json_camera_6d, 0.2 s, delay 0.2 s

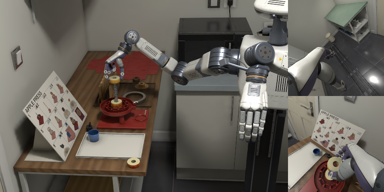R -148 -91 1955, 8 99 6, -99 9 -12, 32, tips 16 14 124, 15 78 125, 6 45 63, -10 43 56, -22 42 51. L 310 94 1192, 4 89 46, 31 -45 84, 96, tips 15 12 123, 21 -106 124, 4 -106 125, -13 -107 122, -28 -104 102. Base. Camera 1059, -4 -89 -46
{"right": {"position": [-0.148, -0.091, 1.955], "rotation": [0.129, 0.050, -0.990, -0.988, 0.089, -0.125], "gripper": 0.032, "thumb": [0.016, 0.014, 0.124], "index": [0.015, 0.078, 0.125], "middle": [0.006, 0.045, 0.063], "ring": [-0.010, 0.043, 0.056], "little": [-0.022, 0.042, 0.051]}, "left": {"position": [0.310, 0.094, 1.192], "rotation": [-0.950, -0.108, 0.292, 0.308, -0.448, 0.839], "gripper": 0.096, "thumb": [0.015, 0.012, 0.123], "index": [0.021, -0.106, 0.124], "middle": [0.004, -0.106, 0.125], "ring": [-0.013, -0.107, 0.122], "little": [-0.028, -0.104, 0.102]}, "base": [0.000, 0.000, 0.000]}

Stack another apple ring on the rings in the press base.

{"right": {"position": [-0.147, -0.061, 1.970], "rotation": [0.136, 0.063, -0.989, -0.988, 0.079, -0.131], "gripper": 0.018, "thumb": [0.016, 0.029, 0.122], "index": [0.016, 0.063, 0.123], "middle": [0.006, 0.045, 0.064], "ring": [-0.010, 0.043, 0.056], "little": [-0.022, 0.042, 0.051]}, "left": {"position": [0.310, 0.094, 1.191], "rotation": [-0.950, -0.108, 0.291, 0.308, -0.448, 0.839], "gripper": 0.096, "thumb": [0.015, 0.012, 0.123], "index": [0.021, -0.106, 0.124], "middle": [0.004, -0.106, 0.125], "ring": [-0.013, -0.107, 0.122], "little": [-0.028, -0.104, 0.102]}, "base": [0.000, 0.000, 0.000]}
